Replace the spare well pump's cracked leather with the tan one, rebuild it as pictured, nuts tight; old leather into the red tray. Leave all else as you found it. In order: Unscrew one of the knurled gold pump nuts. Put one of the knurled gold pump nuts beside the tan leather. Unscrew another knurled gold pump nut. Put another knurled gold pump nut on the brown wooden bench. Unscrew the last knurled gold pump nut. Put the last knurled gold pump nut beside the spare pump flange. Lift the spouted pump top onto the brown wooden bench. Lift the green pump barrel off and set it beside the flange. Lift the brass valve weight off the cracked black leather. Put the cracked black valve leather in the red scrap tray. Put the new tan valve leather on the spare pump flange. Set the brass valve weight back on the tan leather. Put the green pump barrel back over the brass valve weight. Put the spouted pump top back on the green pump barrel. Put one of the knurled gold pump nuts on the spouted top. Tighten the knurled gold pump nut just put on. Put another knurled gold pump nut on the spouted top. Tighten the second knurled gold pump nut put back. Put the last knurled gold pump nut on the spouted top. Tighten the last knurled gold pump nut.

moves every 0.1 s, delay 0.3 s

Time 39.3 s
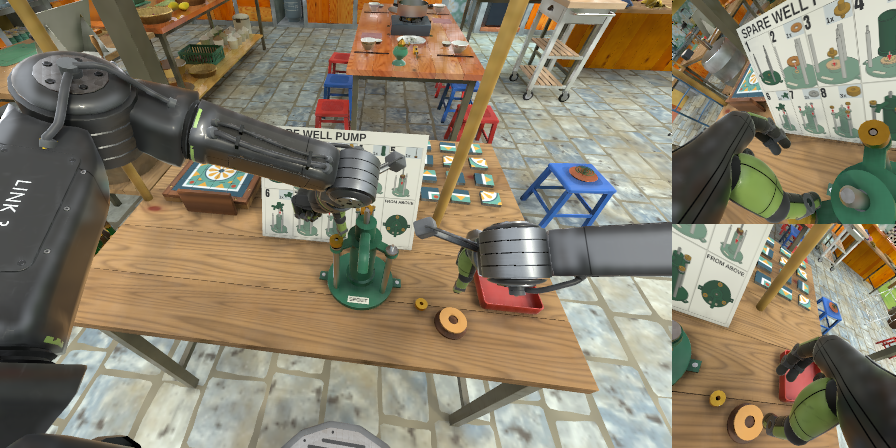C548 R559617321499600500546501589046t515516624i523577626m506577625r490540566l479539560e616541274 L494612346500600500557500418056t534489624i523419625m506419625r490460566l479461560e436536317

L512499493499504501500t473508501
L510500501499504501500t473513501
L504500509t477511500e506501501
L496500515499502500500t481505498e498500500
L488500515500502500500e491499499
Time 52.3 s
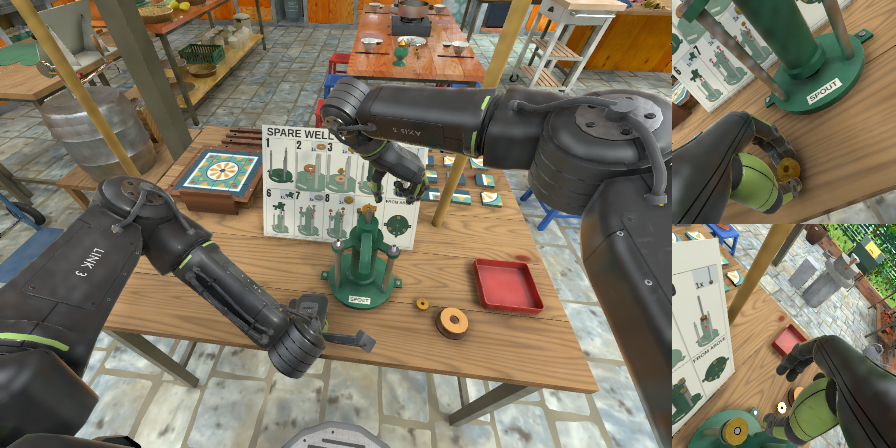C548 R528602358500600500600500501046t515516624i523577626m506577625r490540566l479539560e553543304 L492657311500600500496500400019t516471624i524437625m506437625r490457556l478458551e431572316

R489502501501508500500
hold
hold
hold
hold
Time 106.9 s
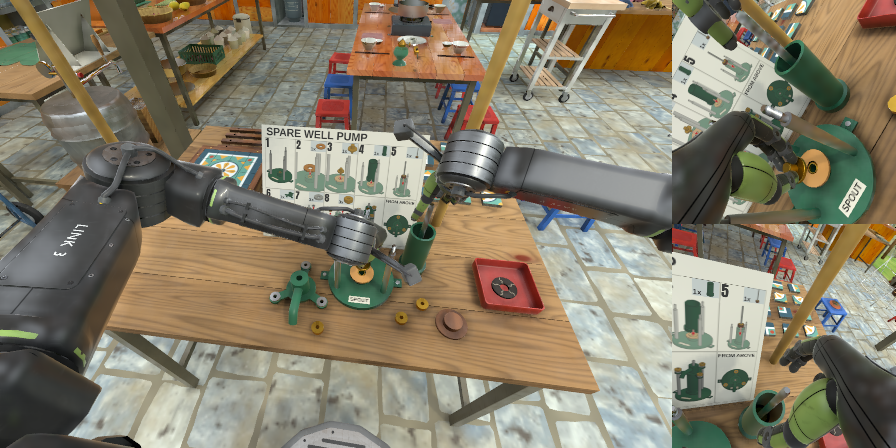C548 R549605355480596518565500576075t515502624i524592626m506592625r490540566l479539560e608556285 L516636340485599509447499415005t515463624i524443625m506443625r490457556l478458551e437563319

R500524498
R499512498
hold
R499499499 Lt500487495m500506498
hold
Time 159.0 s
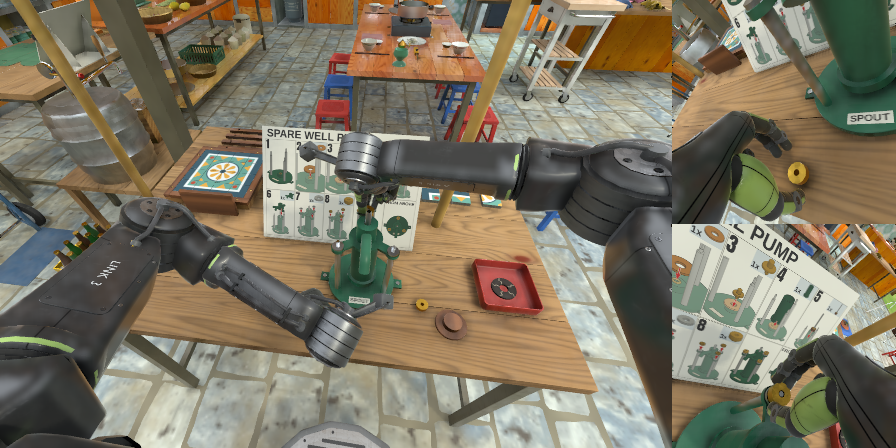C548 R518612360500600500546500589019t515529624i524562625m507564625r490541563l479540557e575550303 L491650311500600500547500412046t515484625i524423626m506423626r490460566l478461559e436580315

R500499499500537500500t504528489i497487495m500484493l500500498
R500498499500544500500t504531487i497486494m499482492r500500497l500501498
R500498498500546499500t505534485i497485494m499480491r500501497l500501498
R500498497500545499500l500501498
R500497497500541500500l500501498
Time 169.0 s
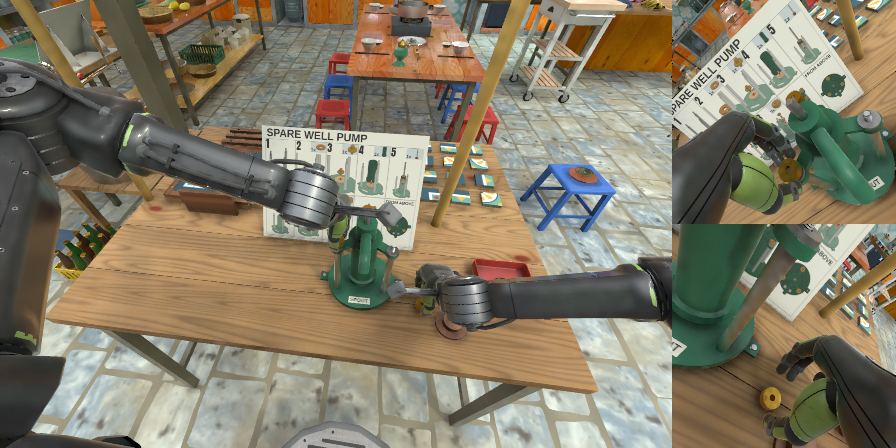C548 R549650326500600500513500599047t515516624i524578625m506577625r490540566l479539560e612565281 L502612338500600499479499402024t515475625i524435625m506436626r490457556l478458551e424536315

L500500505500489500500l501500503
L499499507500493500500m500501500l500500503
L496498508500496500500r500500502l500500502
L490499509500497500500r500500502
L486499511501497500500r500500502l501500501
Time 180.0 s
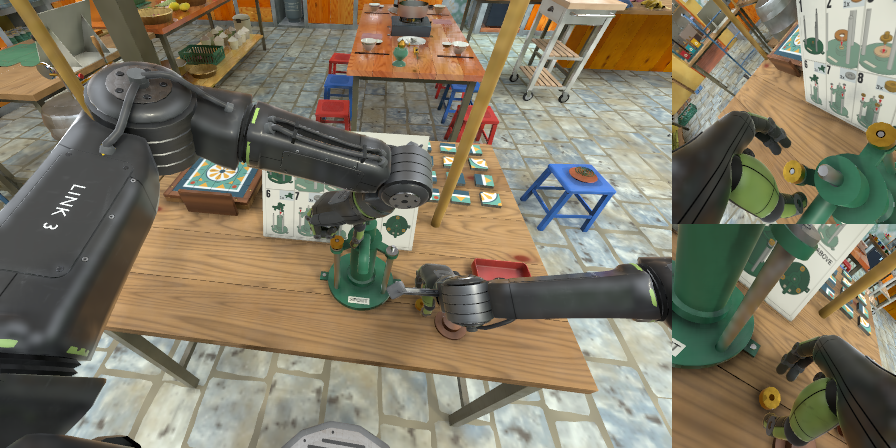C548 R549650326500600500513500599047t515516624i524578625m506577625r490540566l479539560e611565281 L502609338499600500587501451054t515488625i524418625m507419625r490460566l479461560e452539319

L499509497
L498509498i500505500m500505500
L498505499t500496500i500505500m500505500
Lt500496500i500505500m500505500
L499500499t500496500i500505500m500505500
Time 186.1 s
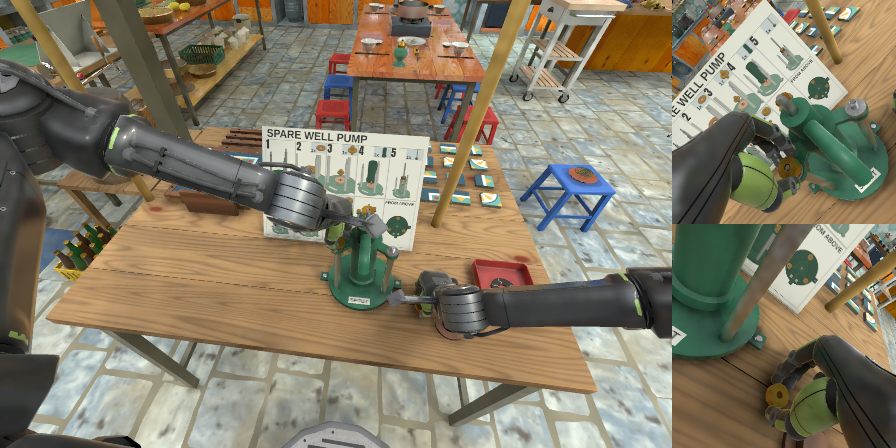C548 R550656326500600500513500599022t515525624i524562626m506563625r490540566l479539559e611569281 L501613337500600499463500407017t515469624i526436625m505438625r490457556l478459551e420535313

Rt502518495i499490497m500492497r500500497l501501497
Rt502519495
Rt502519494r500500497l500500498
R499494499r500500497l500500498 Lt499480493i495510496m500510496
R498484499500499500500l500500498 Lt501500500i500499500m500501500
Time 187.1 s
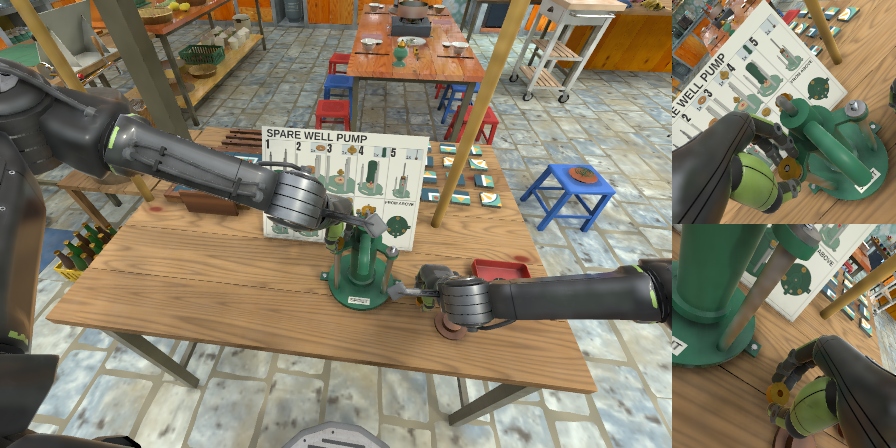C548 R549648326500600500511500599019t515528624i525562625m506562625r490541558l479540552e612565281 L502613337500600499463500407021t515472624i528437625m505435626r490457556l478459551e420535313

R488446503500496500500t503521493i497488496m500490496 L476486496500489500500t500505500i496495500r500501503
R484448505500496500500t502518495i498489497m500492497 L466490496500485500500i496499500r500503504
R478452508500495500500i498489496r499501499 L462494495500483500500i497500500r500502503l500500502e477496487
R472461511500495500500 L461495496500483500500m501501500r500501505
R470473512499497500500 L462496496500483500500t500499501r500500502l500500502
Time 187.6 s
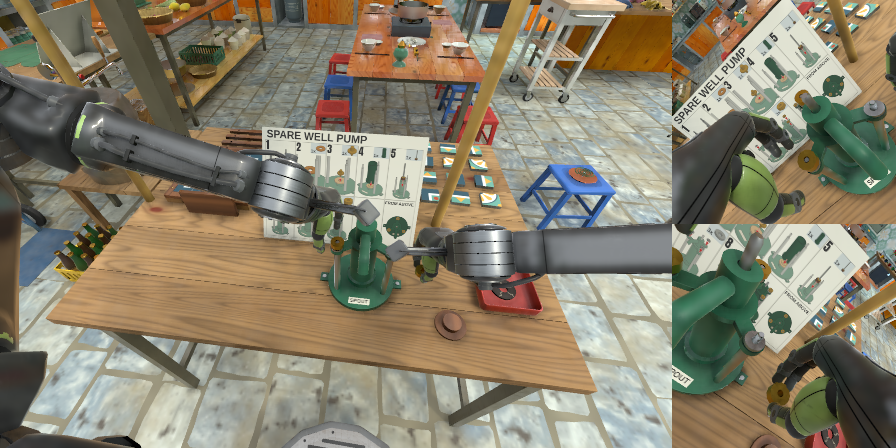C548 R542618329500600500503500600019t515528624i524563626m506562625r490542556l478542551e612545281 L492607337500600500476500403047t515485624i525423625m506422625r490459561l479461556e413532309

R474487510499498500500 L463496496500483501500r500500502
R482499506500498500500 L464496496500483501500l501500502
R492504502 L468496496500485501500e483499487
R498502500 L472496495500487500500e485499487
L481497496500490500500l500500501
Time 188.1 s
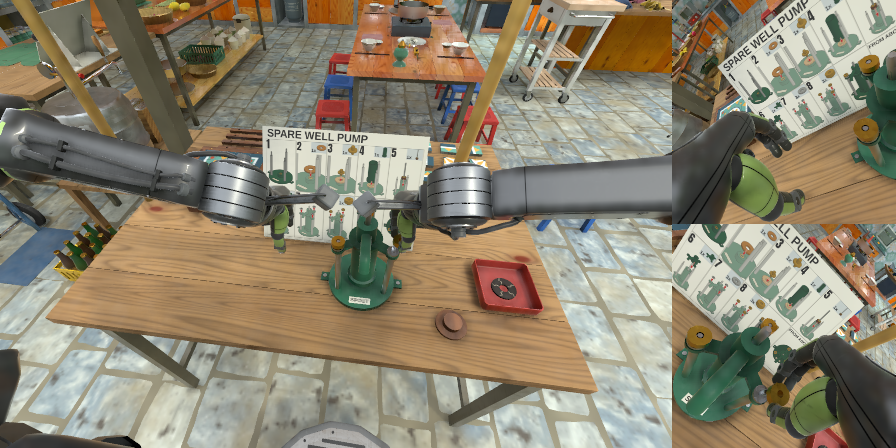C548 R529606335500600499497501600020t515527624i523562625m506562625r489542556l478542551e603538288 L473604335500600500508500400046t515484625i524423625m507423625r490460566l479461558e402532302

L491498498
hold
hold
hold
hold
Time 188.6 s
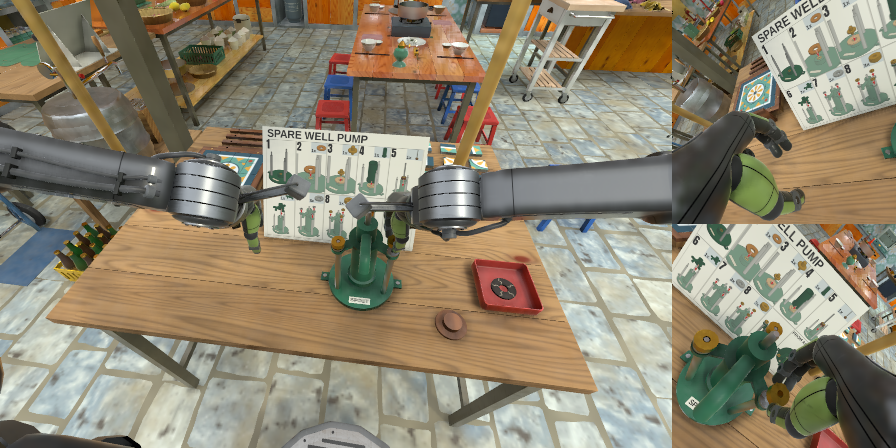C548 R528607335500600500497500600020t515527624i523562625m506562625r489542556l478542551e602539289 L464604334501600500522500402046t515484625i524423625m507423625r490460566l479461560e396532298

L501499498
R501499499 L502499498
L502499498
R501499499
L501499499
hold
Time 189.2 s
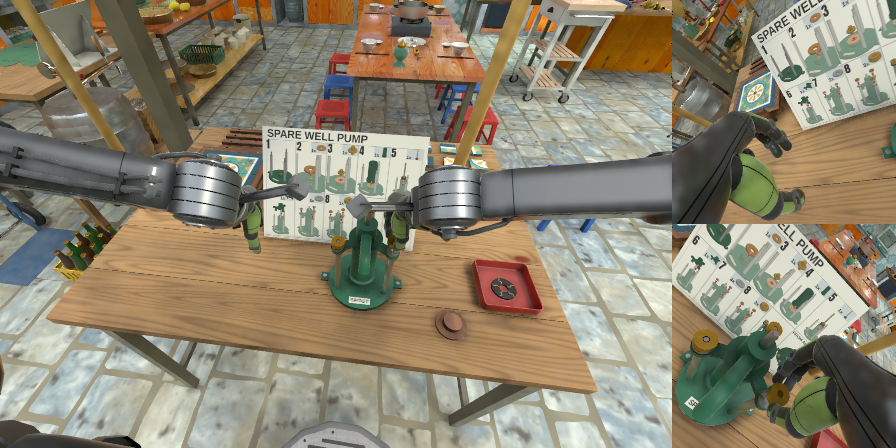C548 R529607335500600500497500600020t515527624i523562625m506562625r489542556l478542551e602539289 L464604334500600500522500402046t515484625i524423625m507423625r490460566l479461560e397532298

hold
R501499499501500500500
R502499499502500500500
R502502498
R501504499
R500505499
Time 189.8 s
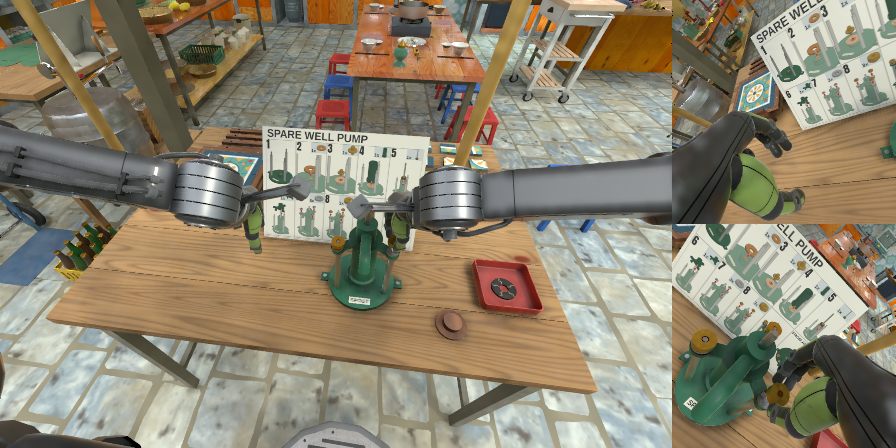C548 R529607335500600501497499600020t515527624i523562625m506562625r489542556l478542551e602539288 L464604334500600500522500402046t515484625i524423625m507423625r490460566l479461560e397532298

R500504499
R500504499
R500505499
R501505499
hold
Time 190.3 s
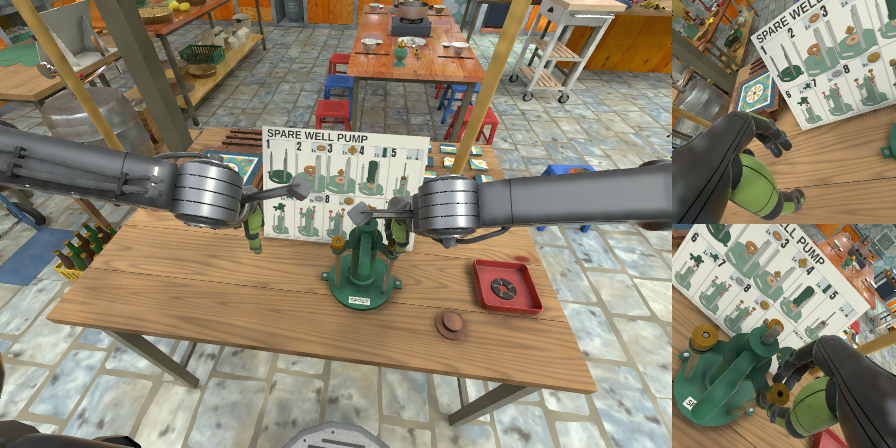C548 R529610335500600501497499600020t515527624i523562625m506562625r489542556l478542551e602541289 L464604334500600500522500402046t515484625i524423625m507423625r490460566l479461560e397532298

Rt501520494r500501500
Rt502523492i498488496m499491496
Rt501519494i499490497m500493497
R501499499500503500500
R501499499500515500500t502521493i498489496m500492497e487497508
R500500499501529500500t501519494i498490496m500493497
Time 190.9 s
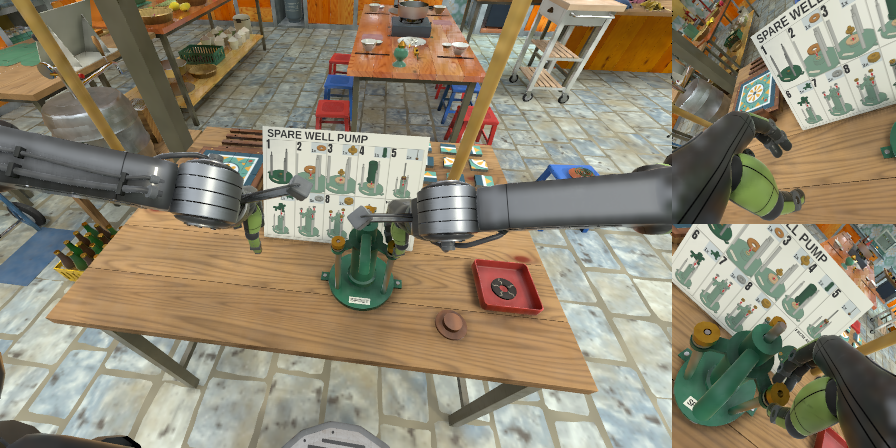C548 R529611335500600501497499600019t515528624i524562625m506562625r490543556l478542551e602542289 L464604334500600500522500402046t515484625i524423625m507423625r490460566l479461560e397532298

R500499499501542500500
R501499499500551500500t502520494m500492497
R501499499500555500500t504523492i498488496m499490496e456504520
R500498499500550500500t505525491i498487496m499488495e459497515
R500498499500531500500t505527490
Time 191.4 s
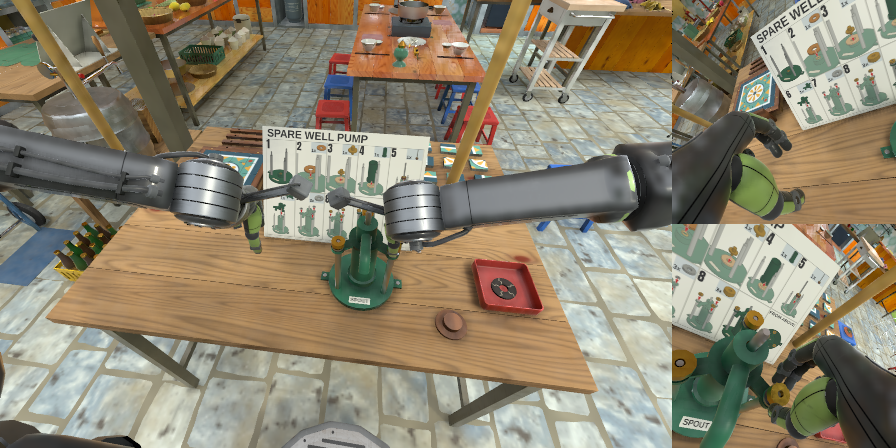C548 R529611335500600502544499590019t513528624i524562625m507563625r490543556l478542551e593541295 L464604334500600500522500402046t515484625i524423625m507423625r490460566l479461560e397532298

hold
Rt505526491
hold
Rt505518495i497490497m500491497
Rt504517495i497491497m500492497
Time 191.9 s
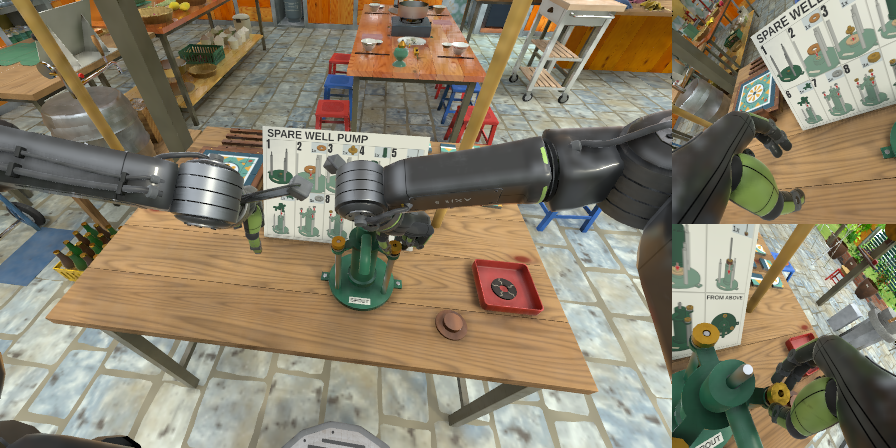C548 R529612335500600501586500551019t513529624i525562625m506563625r490543556l478542551e578542301 L464604334500600500522500402046t515484625i524423625m507423625r490460566l479461560e397532298

Rt502508498i499495499m500496499
R501498499t499500500i501500500m499500500
Rt500498500i501502500m500502500
R501499499t500497500i500504500m500504500
R502500500500498500500t501490499i500513499m500512499r500498502l500499502
R503501500499494500500t501484500i499518500m500518500r500498504l500499503
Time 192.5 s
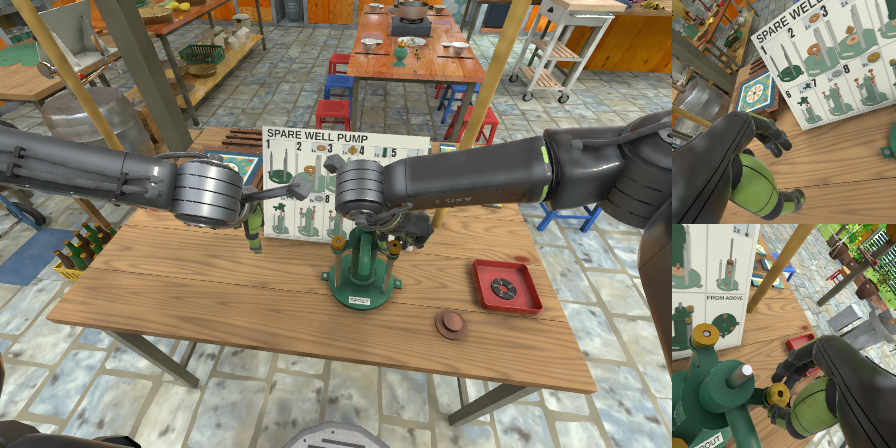C548 R529611335500600501586500552022t513526624i525563626m506564626r490543556l478542551e578542301 L464604334500600500522500402046t515484625i524423625m507423625r490460566l479461560e397532298

R504501501499493500500t501488500i499514500m500514500r500498507l501497504
R505500502500495500500t501494500m500507500l501499505
R506499503500497500500
R507499504500497500500r500500502l500500503
R506499508500497500500r500500502
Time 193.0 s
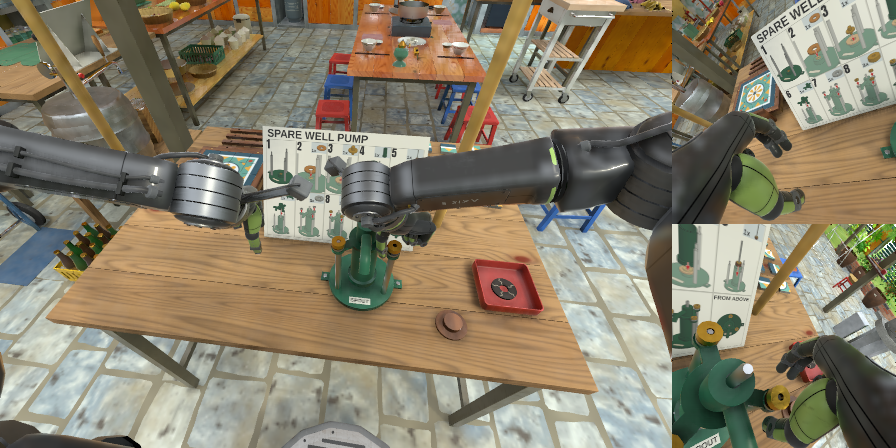C548 R530612336500600500581500558054t514512624i524581626m506582625r490541562l479539555e580542300 L464604334500600500522500402046t515484625i524423625m507423625r490460566l479461560e397532298

R503499514500497500500l500500502
R505499517500498500500t501502501r500500502
R511500515501498500500t502506501
R517500508501497500500t501509501
R520500499500497500500t499511500
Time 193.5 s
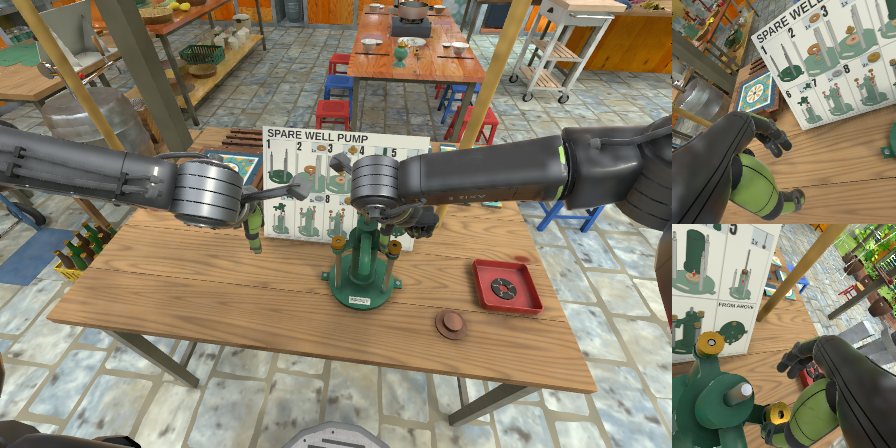C548 R532612342500600500578500563061t514506624i524581626m506582625r490541565l478539559e582542300 L464604334500600500522500402046t515484625i524423625m507423625r490460566l479461560e397532298

R517500490500497500500t495511500
R511500482500497500500t490508499
R500500480500496500500t489501499
R490500482500496500500t491495500
R483500491500497500500t496492500
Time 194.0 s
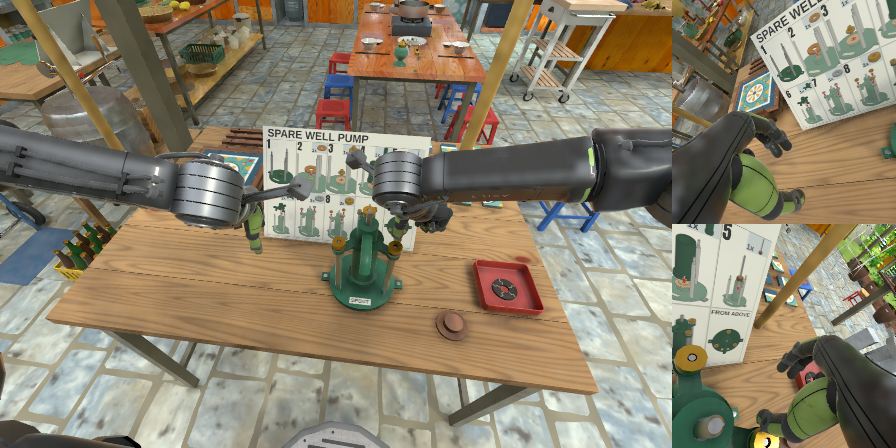C548 R539612341500600501575500566045t519521624i524581626m506582625r490541566l478539559e589541296 L465604333500600500522500402046t515484625i524423625m507423625r490460566l479461560e397532298

R480500500499497500500t499489501
R483500509500497500500t503490501
R488499516500497500500t509492501
R498499518500497500500t513498501
R508499516501497501500t515506501
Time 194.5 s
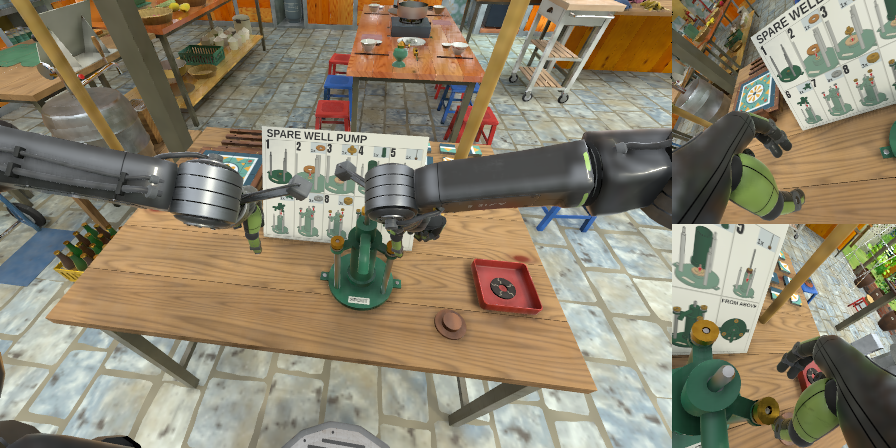C548 R533612339500600500571500571056t503511623i524581626m506582625r490541566l478539559e585541299 L464604334500600500522500402046t515484625i524423625m507423625r490460566l479461560e397532299

R517499509501498500500t510510501
R520499500501498500500t504512500
R516499490500497500500t498512500
R510500482500497500500t494509500
R501501480500497500500t489503500
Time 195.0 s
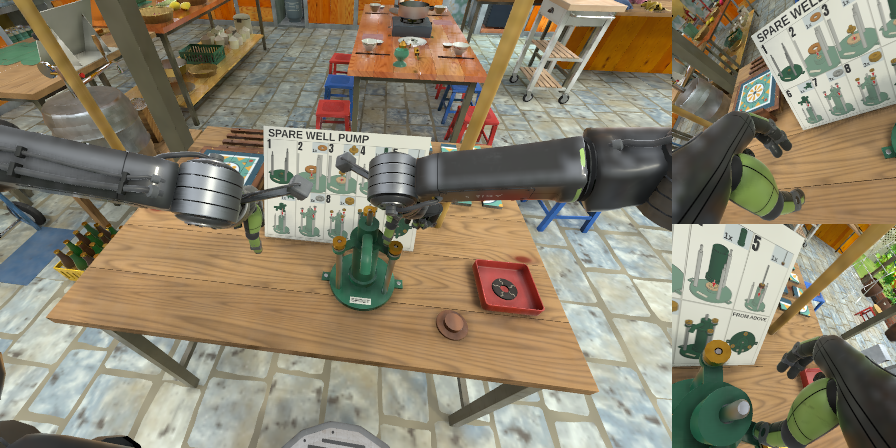C548 R536612345500600501567500574059t525508624i524581626m506582625r490541566l478539559e588541297 L465604334500600500522500402046t515484625i524423625m507423625r490460566l479461560e398532298

R492501481499496500500t490495501
R484501488499496499500t488488501
R479501496499496500500t491481502
R479502505499496500500t495475503
R483501512500496501500t503471503
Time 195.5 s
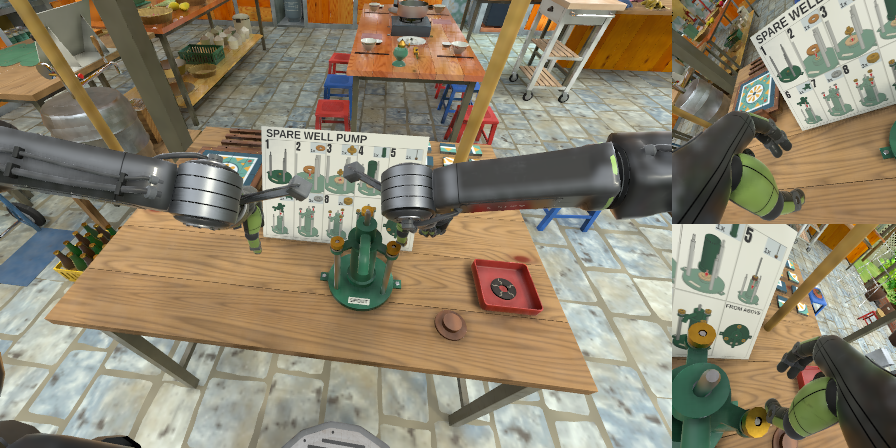C548 R536612339500600501564499577035t515532621i524581626m506582625r490541566l478539559e589540296 L464604334500600500522500402046t515484625i524423625m507423625r490460566l479461560e396532298

R490501514500496501500t512470503 L498500499500500500500
R498501513501496501500t519472503
R504501507501497501500t525476503
R507501499501498501500t530483502
R505501490500499501500t530489501
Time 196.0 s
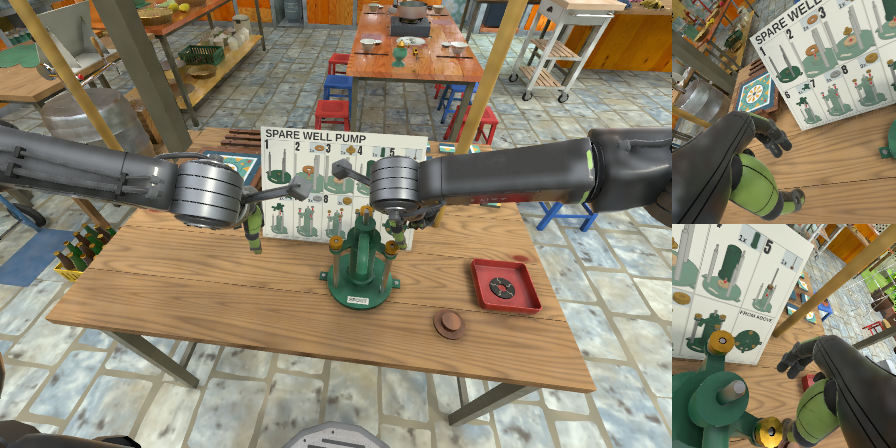C548 R533612345501600500558500582054t494512621i524581626m506582625r490541566l478539559e587541297 L464604334500600500522500402046t515484625i524423625m507423625r490460566l479461560e396532298

R501502484500499500500t530493500
R493502482501498500500t525495499
R485501484501498500500t519497499
R480500492501498500500t515502499
R479499502500498500500t508506500
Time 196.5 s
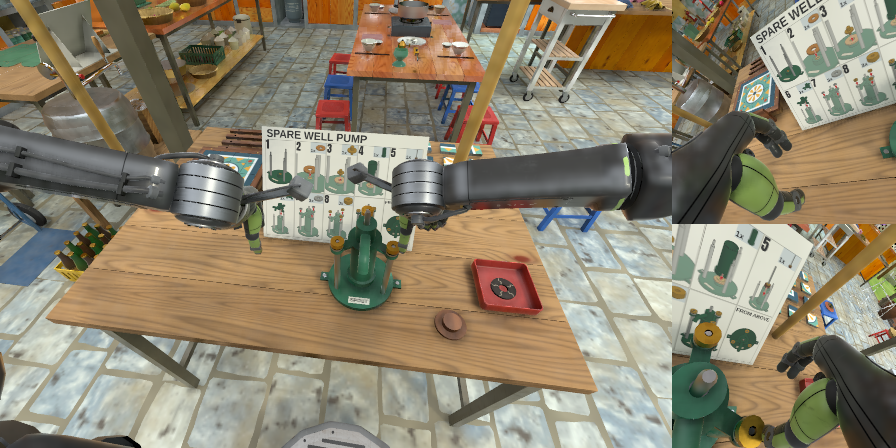C548 R537612341500600500553500585065t517502624i524581626m506582625r490541566l478539559e593540294 L464604334500600500522500402046t515484625i524423625m507423625r490460566l479461560e396532298

R485500509500498500500t492509501
R492499514500498500500t488508501
R502499514500498500500t486507501
R510499512500497501500t491504500
R515499506500497501500
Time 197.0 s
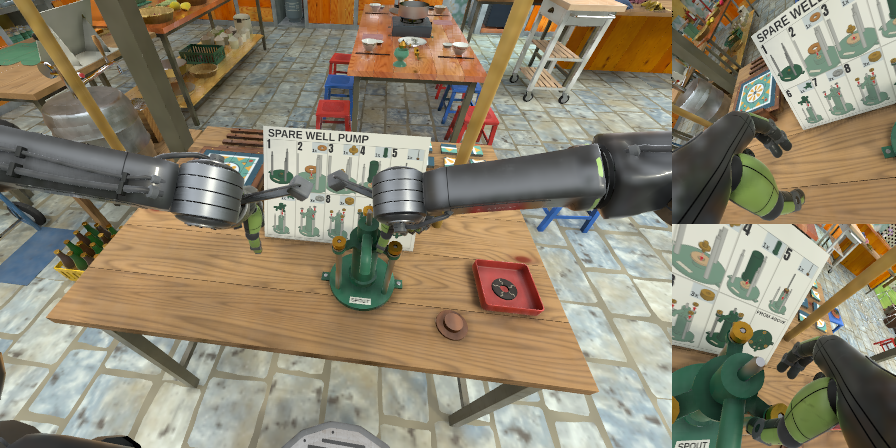C548 R530613343500600500549500587058t524508624i524581626m506582625r490541566l478539559e588541297 L465604334500600500522500402046t515484625i524423625m507423625r490460566l479461560e398532298

R517499498500497500500t494502500
R516499490501497499500t490503500
R512500482500497500500t487500500e513495492
R502501479499496500500t486495500
R491502480499496500500t490489500
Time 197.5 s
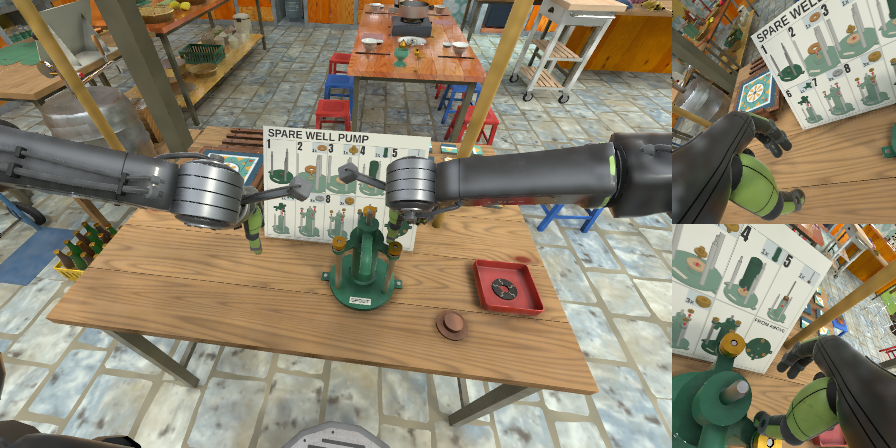C548 R536612345500600501545499589048t523518624i524581626m506582625r490541566l478539559e594541294 L465604333500600500522500402046t515484625i524423625m507423625r490460566l479461560e398532298

R482501488500496500500t496487500
R479499499500497500500t500491500
R483499509500497500500t503495500
R491499517500497500500t506499501
R501499518501497500500t507503501
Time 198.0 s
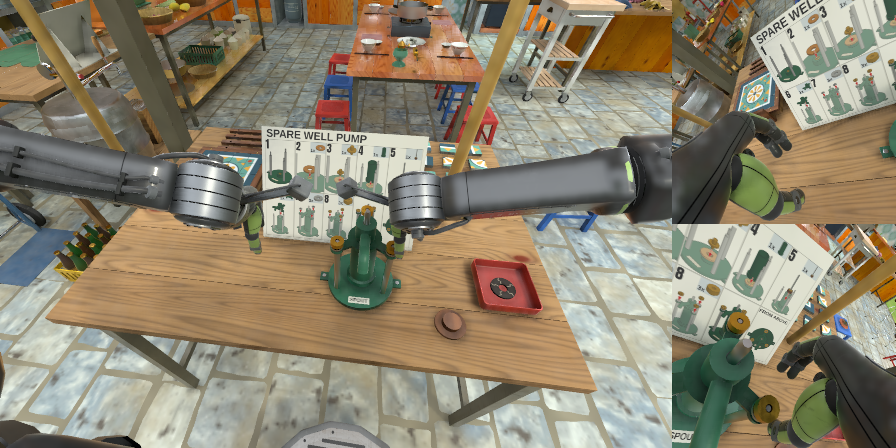C548 R530613340500600500540500592058t506509624i524581626m506582625r490541566l478539559e591539296 L464604334500600500522500402046t515484625i524423625m507423625r490460566l479461560e397532299

R512498516501497500500t507508501
R519499509500497500500t504512501
R523499499500498500500t499514500
R520500489500497500500t493512500
R514501480500496499500t490507500
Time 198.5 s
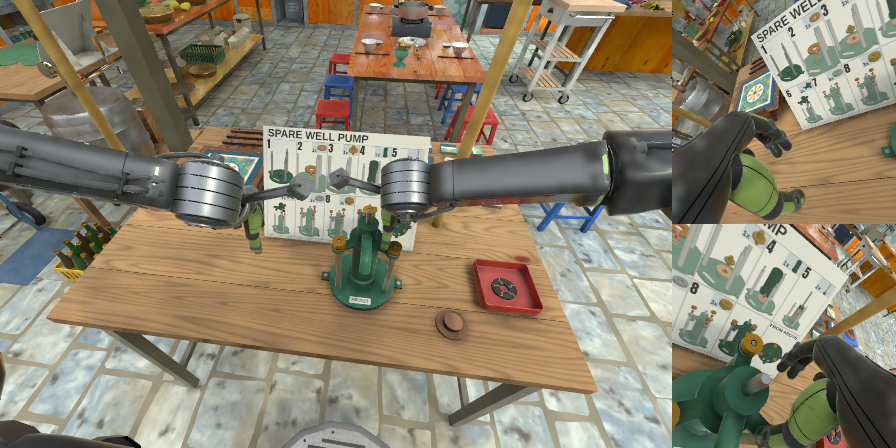C548 R531613347500600500534500594061t522505624i524581626m506582625r490541566l478539559e592540295 L465604334500600500522500402046t515484625i524423625m507423625r490460566l479461560e398532298

R502501477500496499500t488499500
R490501479500496500500t491492500 L500498498
R481501487500496500500t494487501
R477500497500497500500t499484501
R479496499499496500500t505480502
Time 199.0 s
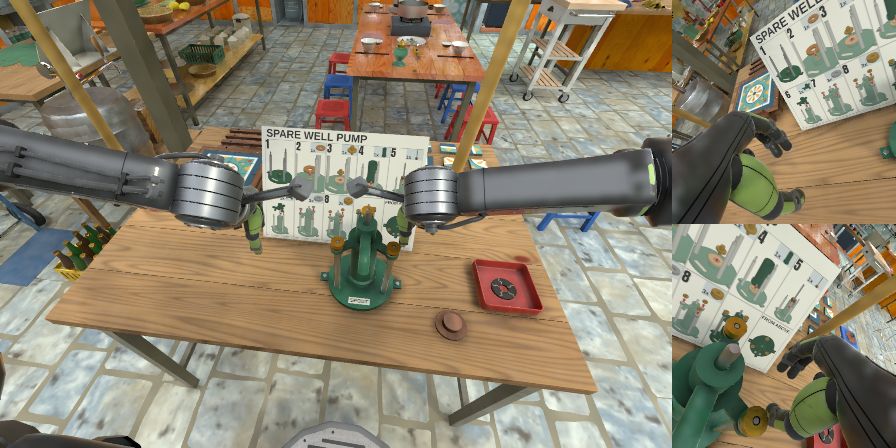C548 R534612341500600501530499595040t511526623i524581626m506582625r490541566l478539559e596539292 L464604334500600500522500402046t515484625i524423625m507423625r490460566l479461560e396532298

R484489495499494501500t513478503
R488488490500490501500t519477503
R495494489500487500500t519484502
R502498491500484500500t506501500
R505499492500483500500t500508500
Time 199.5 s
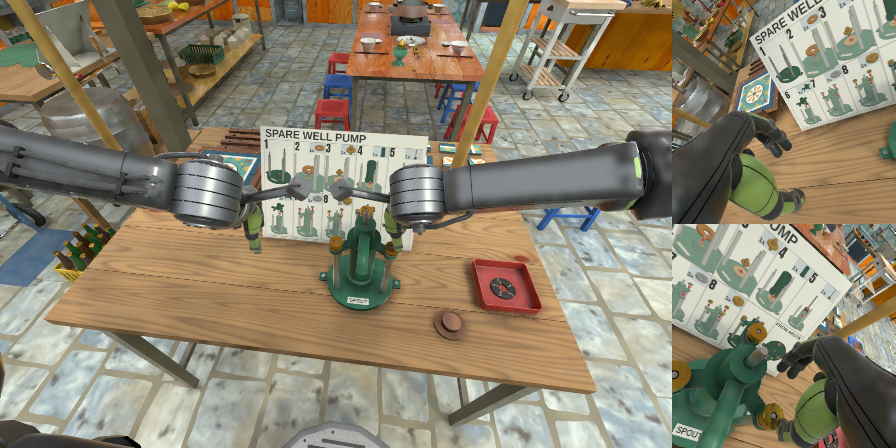C548 R527609339500600500519500598059t511507624i524581626m506582625r490541566l478539559e593538293 L464604333500600500522500402046t515484625i524423625m507423625r490460566l479461560e397532298

R506499492500483501500t498509500
R505499492500483501500e516498488
R502498493500487500500
hold
R500499498t500501500
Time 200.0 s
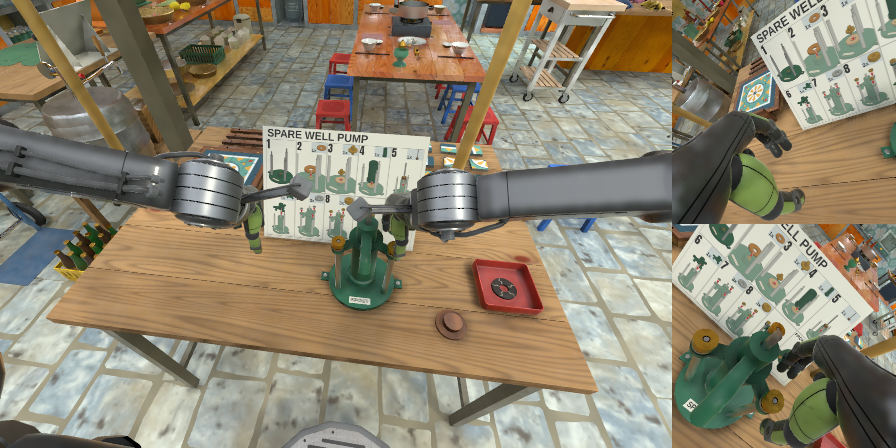C548 R529609336500600500492500600056t516510624i524581626m506582625r490541566l478539559e601538289 L464604334500600500522500402046t515484625i524423625m507423625r490460566l479461560e397532298

hold
hold
hold
R500504499500500501500t500505500i500495500m500495500
R500508499
R500508499t500505500i500495500m500495500
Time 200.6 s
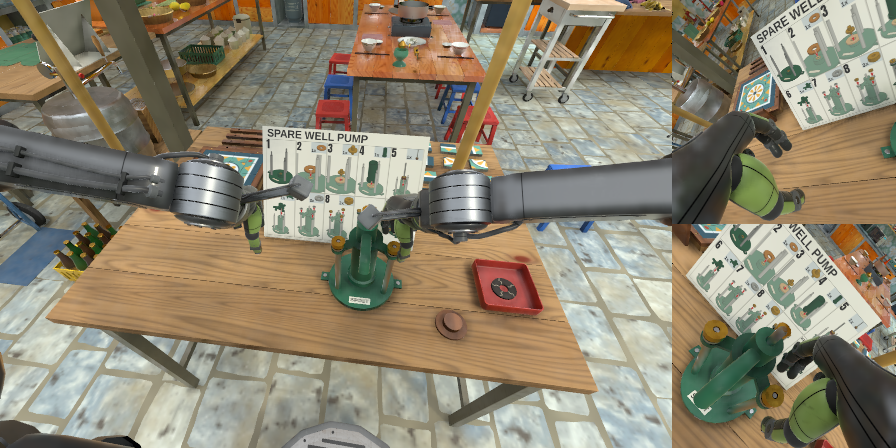C548 R529609335500600500483500599054t515512624i524581626m506582625r490541566l478539559e604537287 L464604334500600500522500402046t515484625i524423625m507423625r490460566l479461560e397532298

R500505499t499504500i500495500m500495500
Rt499504500i500494500m500495500
Ri500494500m500495500
Rt500504500i500494500m500495500
Rt500504500i500494500m500495500
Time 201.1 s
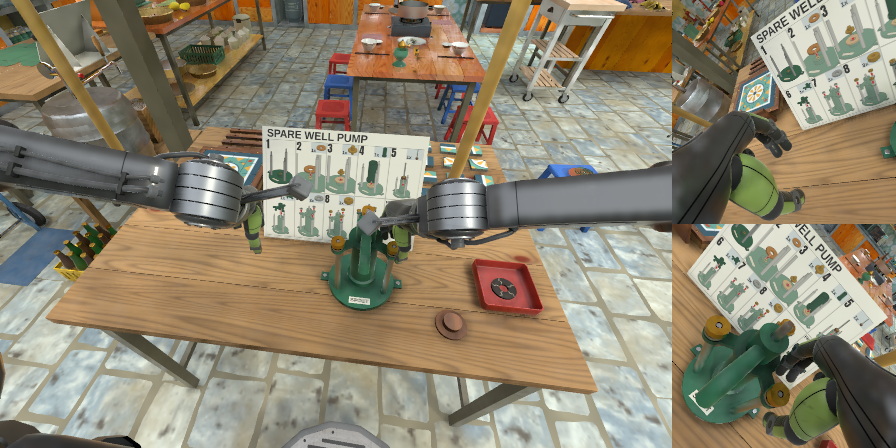C548 R529612335500600500483500599043t515517624i524575626m506576625r490541566l478539559e604539287 L464604334500600500522500402046t515484625i524423625m507423625r490460566l479461560e397532298

Rt500504500i500494500m500495500
Rt500504500i500494500m500495500
Rt500504500i500494500m500495500
Rt500504500i500496500m500495500
Rt500504500i499499499m500495500
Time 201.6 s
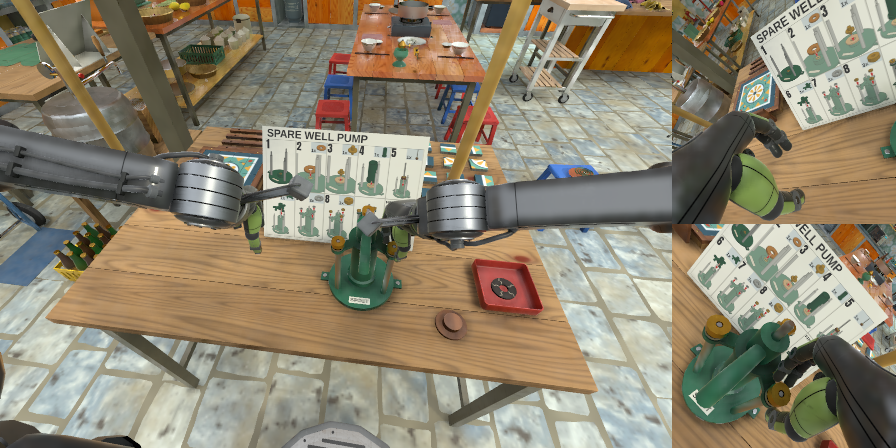C548 R529612335500600500483500599028t515523624i524565626m506567625r490541566l478539559e604539287 L464604334500600500522500402046t515484625i524423625m507423625r490460566l479461560e397532298

Rt501507498i499495498m500497498
Rt502520494i498488496m500491496r500500497l501500498
Rt503526491i498485495m500489494
Rr500500497l501501497
Ri497485495m500488495r500500497
R500499499500502500500l501500498
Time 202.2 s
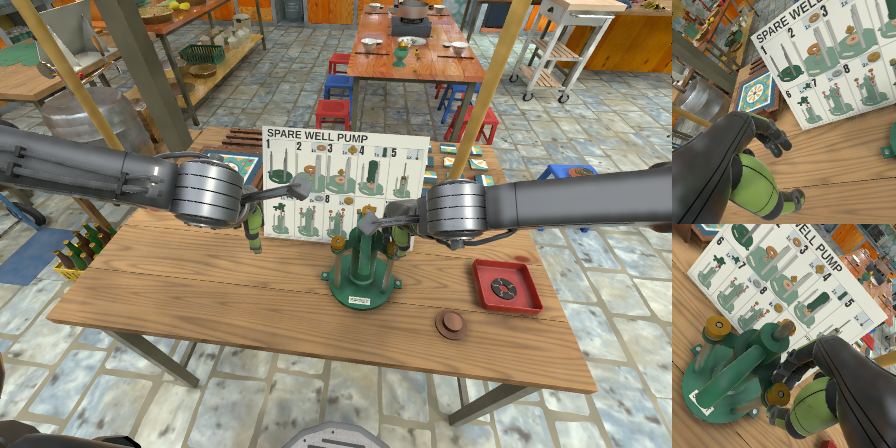C548 R529612335500600500483500599020t515527624i524562625m506563625r490541565l479539558e604539287 L464604334500600500522500402046t515484625i524423625m507423625r490460566l479461560e397532298

R500499498500513500500m499488495r500500497l500500498
R501499498500527500500
R501499498500541500500i497486495r500501497l500500498
R501499498500550499500t504528490i497485494m499485493l500501498
R501499498500554499500t505531488i497483493m499483492r500501497l500501498
